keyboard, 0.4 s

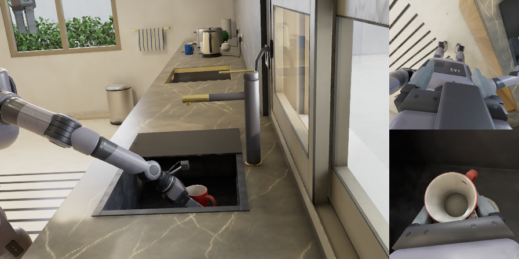R -43 671 1262, 68 71 20, 28 1 -96, 81. L -640 87 1624, 0 100 0, 66 0 -75, 94. Camera 1449, -2 31 95, 100 7 0

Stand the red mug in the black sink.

R> f12 s1 j1 z13
